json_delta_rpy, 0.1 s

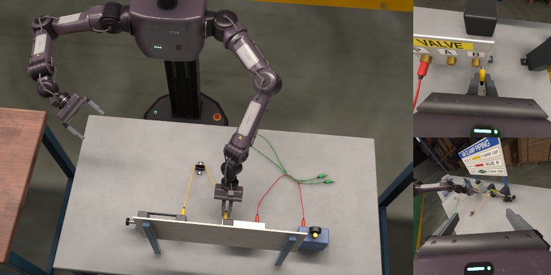R 502 -249 326, 45 81 -39, 73 -58 -36, 110. L 714 288 53, 63 -3 -77, -2 -100 2, 13. Base. Camera 1311 287 1954, -44 -5 -90, -10 99 -1

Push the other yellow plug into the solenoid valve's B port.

{"left": {"position": {"x": 2.9, "y": -0.1, "z": -0.2}, "rotation": {"roll": 0.0, "pitch": -0.3, "yaw": -0.3}, "grip": 0.00}}
